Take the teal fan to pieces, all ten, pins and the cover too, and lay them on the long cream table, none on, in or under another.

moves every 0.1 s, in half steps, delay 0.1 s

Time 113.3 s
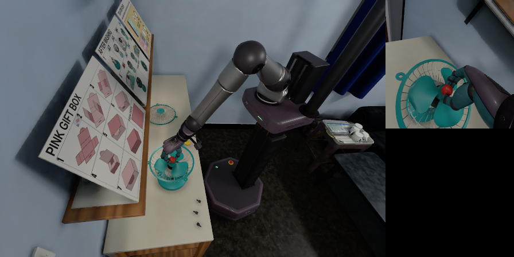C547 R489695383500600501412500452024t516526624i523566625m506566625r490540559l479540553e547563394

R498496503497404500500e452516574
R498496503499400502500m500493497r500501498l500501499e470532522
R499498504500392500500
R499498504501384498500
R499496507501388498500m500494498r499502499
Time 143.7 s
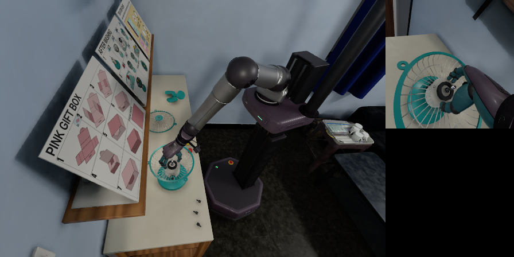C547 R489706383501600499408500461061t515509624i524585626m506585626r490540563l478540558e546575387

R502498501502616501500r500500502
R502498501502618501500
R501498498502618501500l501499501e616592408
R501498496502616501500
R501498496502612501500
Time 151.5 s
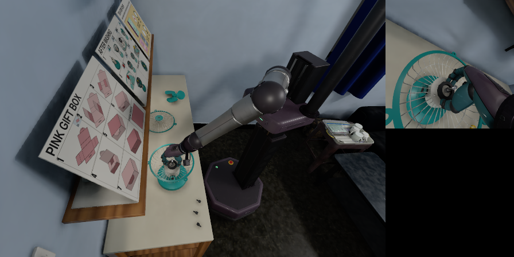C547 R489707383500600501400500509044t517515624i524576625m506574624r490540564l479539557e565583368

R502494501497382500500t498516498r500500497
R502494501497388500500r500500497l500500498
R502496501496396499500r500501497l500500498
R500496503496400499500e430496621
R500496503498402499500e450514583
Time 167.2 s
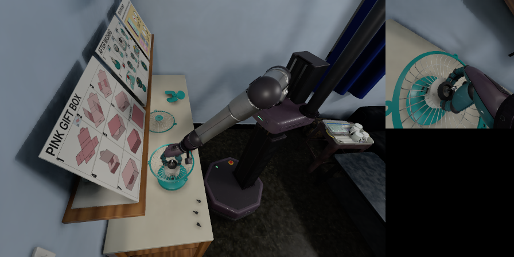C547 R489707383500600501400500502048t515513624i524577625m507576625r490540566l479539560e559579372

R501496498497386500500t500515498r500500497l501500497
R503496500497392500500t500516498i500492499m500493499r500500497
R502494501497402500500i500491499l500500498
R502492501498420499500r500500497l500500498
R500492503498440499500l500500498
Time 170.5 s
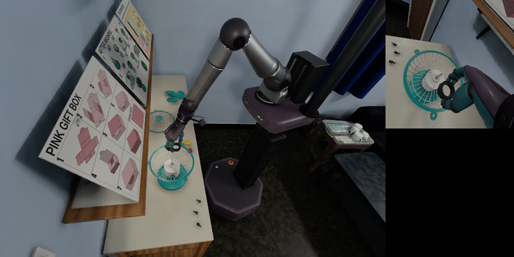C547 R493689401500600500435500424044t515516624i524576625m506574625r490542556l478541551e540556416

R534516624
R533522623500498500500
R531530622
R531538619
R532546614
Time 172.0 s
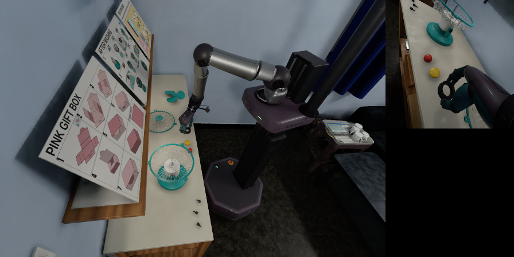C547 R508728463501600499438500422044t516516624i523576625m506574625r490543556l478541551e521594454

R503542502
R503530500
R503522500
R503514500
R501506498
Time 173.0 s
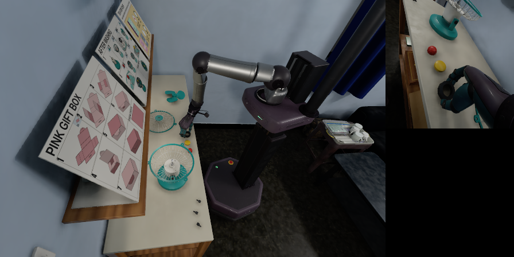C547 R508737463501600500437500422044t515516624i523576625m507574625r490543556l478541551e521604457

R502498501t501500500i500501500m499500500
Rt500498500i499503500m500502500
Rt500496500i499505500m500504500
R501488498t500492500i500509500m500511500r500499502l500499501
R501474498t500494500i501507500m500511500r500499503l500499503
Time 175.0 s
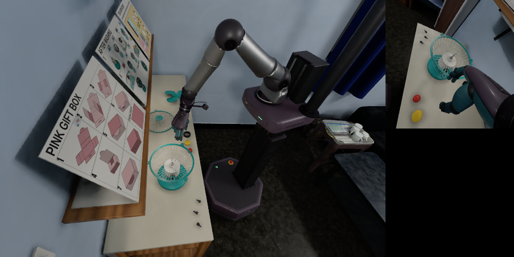C547 R501691420504599511462512408062t515508624i524586625m506586625r490541566l478539559e537559420

R478470370510476497500
R477478367510474497500
R477486367511474499500
R479494366510474500500
R480502367510474500500
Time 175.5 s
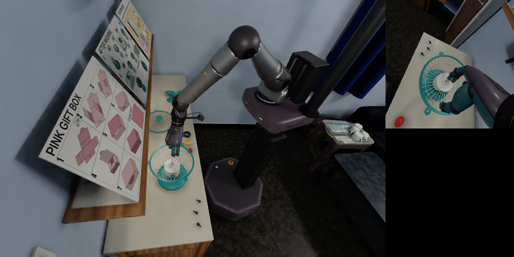C547 R496686391502598520481520404062t515508624i524586625m506586625r490541566l478539559e546558402

R479510371510474500500
R480518380510476500500
R483522392507480501500
R485524412506484502500
R491522434504486501500
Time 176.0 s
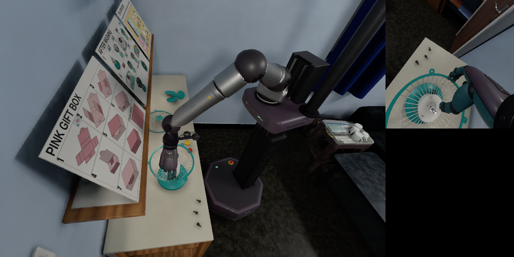C547 R491689364498596527498527404062t515508624i524586625m506586625r490541566l478539559e551568386

R495518455
R497514475502494501500
R499508489
hold
R500500503
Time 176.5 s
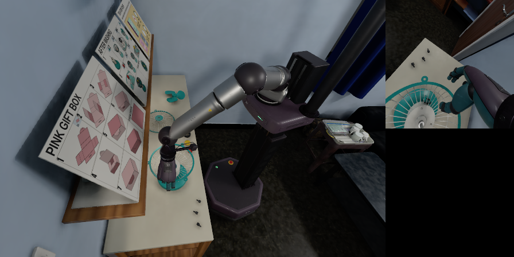C547 R490693356496595529503530405062t515508624i524586625m506586625r490541566l478539559e551576380

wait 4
R502498504
hold
hold
hold
R503508502t500507500i500492500m500493500
R503518502t500512500i500487500m500488500
R503530502t500512500i500488500m500488500
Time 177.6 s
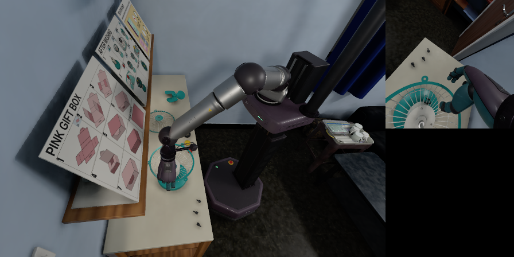C547 R490694356496596529503529404056t515511624i524582625m506583625r490541566l478539559e551576380

R502532501t500506500i500497500
R502532501t500504500i500498500m500498500r500500499
R500528500i500496500m500496500r500499500
R502522501t500503500
R502516501t500504499i500498500
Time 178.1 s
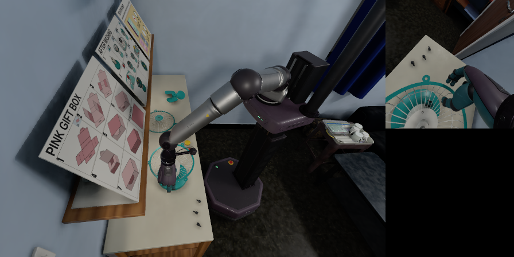C547 R490701356496596529503529405035t515521624i524572625m506572625r490540566l478539559e549581380

R502508501t501513497i499495499m500494498r500500497l501500498
Rt500504500i500498500m500498500r500501500l501500500
Rt500509498i499495499m500495499r500501498l500500498
Rt499494502i500502501m500503502r500500502l500500501
Rm500503501r500500501
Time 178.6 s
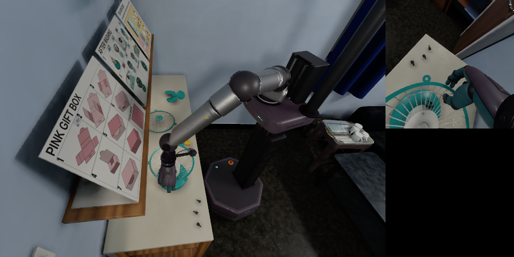C547 R490703356496596529503529404021t516531623i523567625m506566624r490541565l479539558e549583380

Rt500499502i501498501m500497501
Rt500504500i501495500
Rt500506500i500494500
Rt500506500i500494500m500494500
Ri500494500m500495500
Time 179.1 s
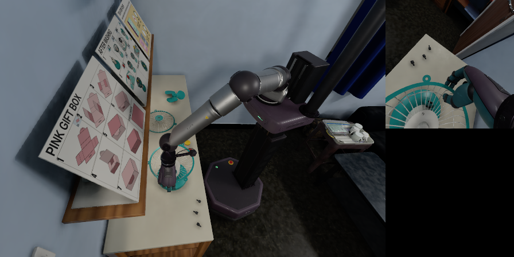C547 R490703356496596529503529404018t515531625i524563626m506563625r490540566l479539559e549583380

Rt500505500i500494500m500495500
Rt500505500i500494500m500494500
Rt500505500i500494500m500495500
Rt500505500i500494500m500494500
Rt500506500i500495500m500495500
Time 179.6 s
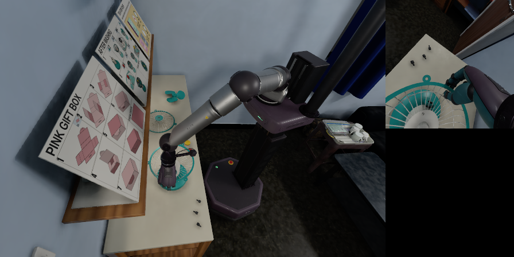C547 R490703356496596529503529404002t515538625i524555626m506555626r490540566l479539559e549582380

Rt500505498i499497498m500497498
Rt501515494i498493496m499494496r500500498l500500498
Rt503524488i497489494m499490493r500500497
R502496504t503525488i497489495m499489494l501500497
R503492502t503524489r500500497
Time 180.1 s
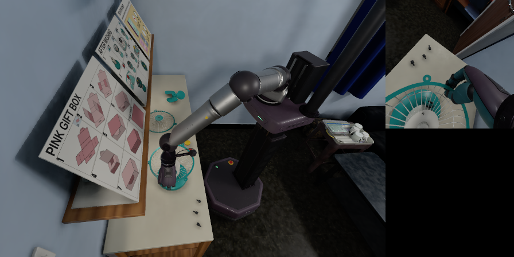C547 R490703356496596529503529404000t515541624i524552625m507553625r490540564l479539558e549583380

R503486502i497489495m498489494r500500497l501501498
R502482501l500500498
R500478503r500500497l500500498
R502472501
R503464500r500501497l500501498
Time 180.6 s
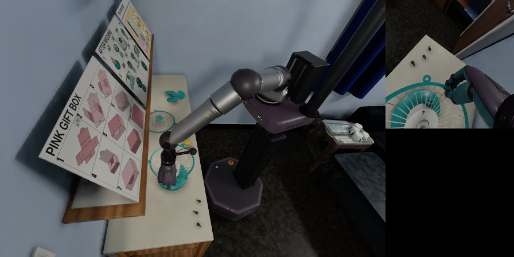C547 R490700356496596529503529404000t515540624i524551625m505553624r490540560l479540554e549581380

R501456498
R500448497
R500444503m500490495r500501498l500501498
R502446504
R502448504e511470509
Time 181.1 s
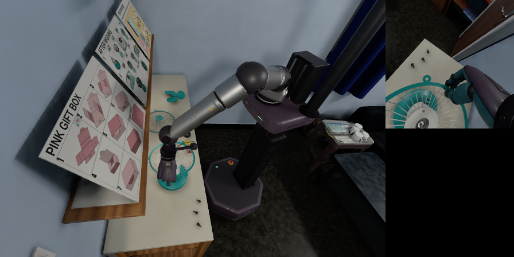C547 R490690356496596529503529404000t515540624i524551625m505553624r490541557l478541552e552575380

R502458501r499501499
R500468503
hold
hold
hold
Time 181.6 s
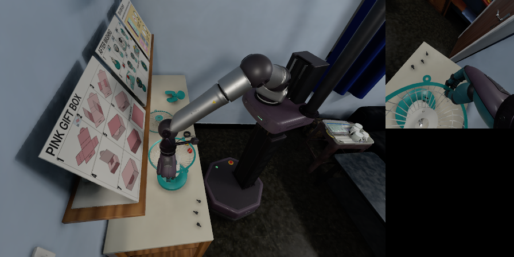C547 R490683356496596529503529404000t515540624i524551625m505553625r490542556l478542551e554570382

R502486504
R503474505
R507460513
R510456526
R515466545501496498500
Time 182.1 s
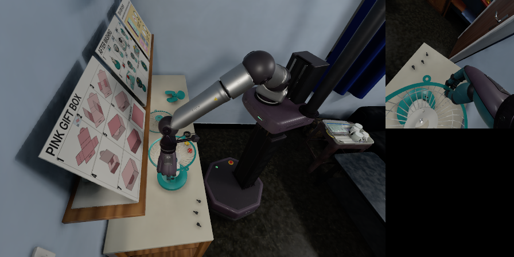C547 R491679357496596529503529404000t515540624i524551625m505553625r490542556l478542551e555567382

R520480562501494498500
R522502581501490498500
R522520591500484500500
R517540600502476501500
R513552602502470501500
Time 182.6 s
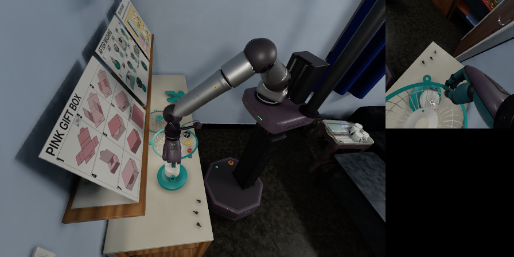C547 R494678372494596528511529405000t515540624i524551625m505553625r490542556l478542551e556560388

R507560600501464498500
R501562595501460498500
R495562587500458500500e439540541
R491562582500458500500
R487560574500458500500
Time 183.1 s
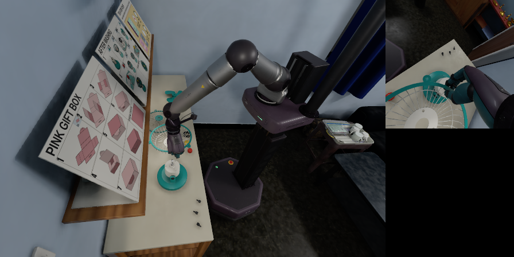C547 R494692392486596526537529412000t515540624i524551625m505553625r490542556l478542551e545565395

R485558570500456500500t503525488i496488495r500501500
R483554563500456500500
R480552561502456501500
R481552556502456501500
R478552554502456501500
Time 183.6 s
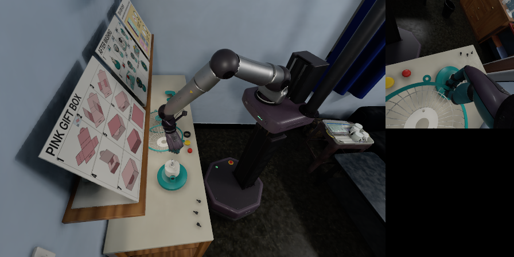C547 R490704406479596520564529429000t515540624i524552625m505553625r490543556l478542551e534576402

R478552551500456500500
R476550550502456501500
R477548545502458501500
R477546543500460503500
R479544537499464502500
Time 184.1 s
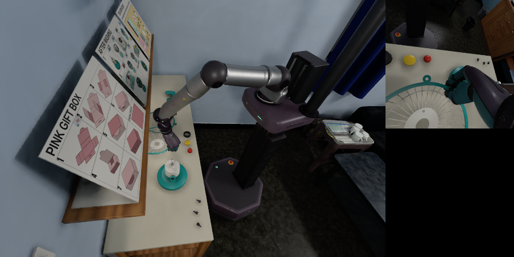C547 R484716416473596512584529453000t515540624i524552625m505553625r490543556l478542551e528589407

R482540532499468502500
R486536527502474501500
R488532521502478501500
R492530517502484501500
R494528511
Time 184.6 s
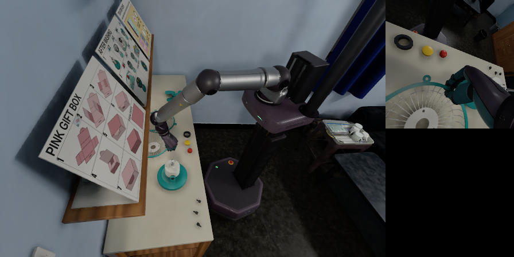C547 R480725422472596506592529473000t515540624i524552625m505553625r490543556l478542551e525600410

R498526506
R500524503499498502500e496520512
R502520501
R502518501
hold
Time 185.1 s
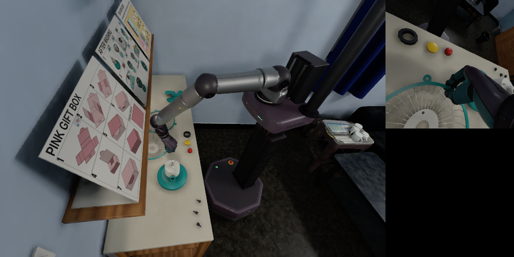C547 R479730423471596505592529476000t515540624i524551625m505553625r490543556l478542551e523606412

hold
R503500500
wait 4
R501500498
hold
hold
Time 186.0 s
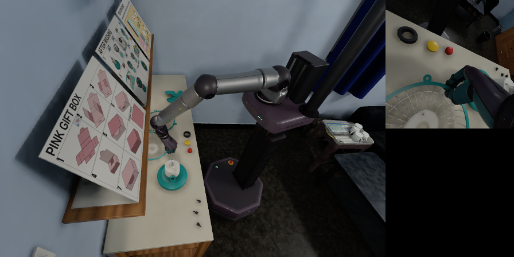C547 R479732423471596505592529475000t515541624i524551625m505553625r490543556l478542551e523607413

hold
R502498501t502519493i497490496m500493497
R502496501t501507498i499497499m500497499
Rt500499500i500501500m500501500
Rt500497500i501503500m500503500
Rt500495500i500505500m500505500
R502496501t500483500i502518500m500518500r500498503l501498502
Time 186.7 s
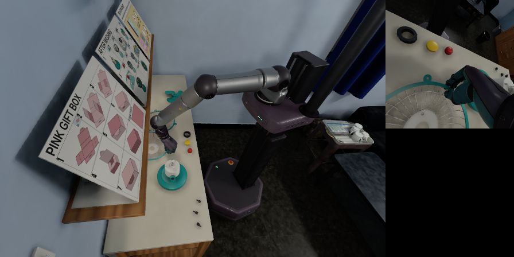C547 R479731423471596505592529475001t514538624i524553625m505554625r490543556l478542551e523607412

R502486501t501472500i501526500m500528500r500497504l501498506
R502472501t501477500i499521500m501523500r500498506l500499504
R502458501i499515500l500499503
R506450502500502500500t500496500m501504500l500500502
R519448508501506498500r500500502
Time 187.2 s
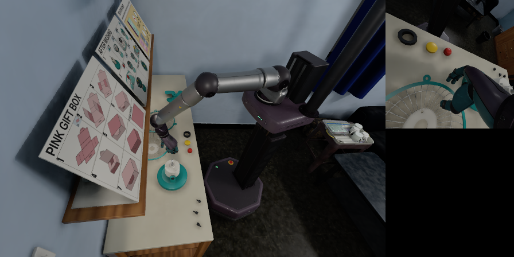C547 R479728423471596504592529475054t515512624i524579625m506582625r490540562l478540556e524603412

R536444516501514496500r500500502
R560440527499524494500r500500502l500500502
R581436536499534494500r500500502e514412514
R599436542499540494500r500500502e518408519
R605440545499542492500l501500501e520412526
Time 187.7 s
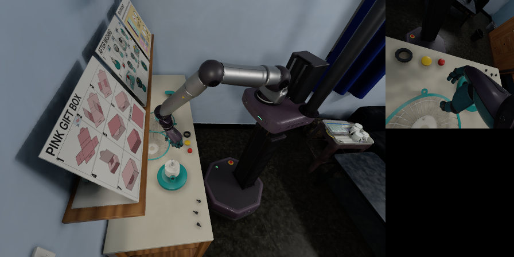C547 R488715427474596508589527464057t515511625i524583625m506583625r490540565l478539558e526588411

R605446545499540492500
R596452543499538492500
R584458539498534493500
R569466532499528494500
R553476524498520496500
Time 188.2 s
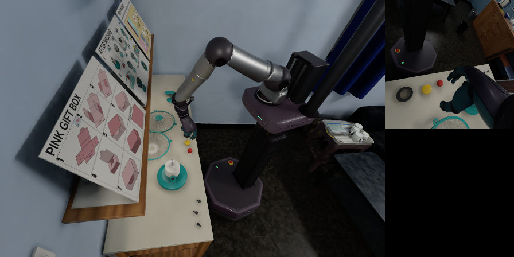C547 R510704436482597514576523439057t515511625i524583625m506583625r490540566l479539559e531571417

R536484516500514497500
R521490509
hold
hold
hold
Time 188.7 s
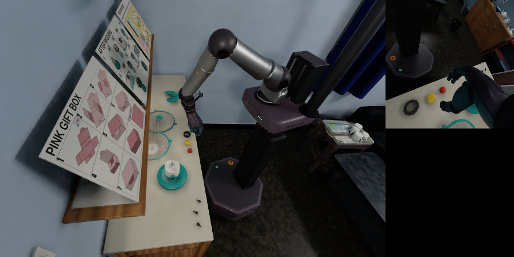C547 R518700440485598515569521431057t515511625i524583625m506583625r490540566l479539559e532567420

hold
hold
hold
hold
hold
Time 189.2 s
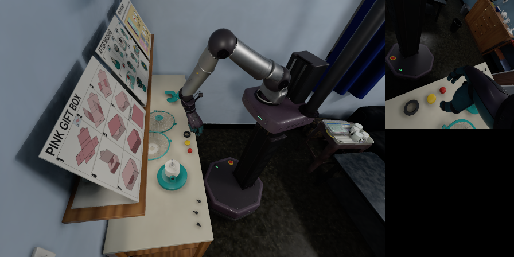C547 R518700440485598515569521431057t515511625i524583625m506583625r490540566l479539559e532567420

hold
hold
hold
hold
hold
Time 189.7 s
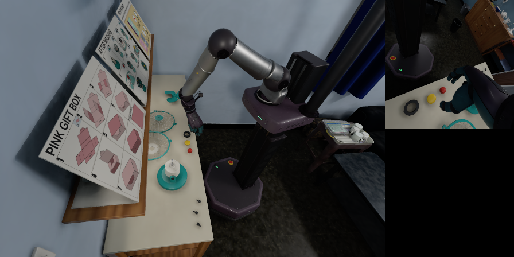C547 R518700440485598515569521431057t515511625i524583625m506583625r490540566l479539559e532567420

done
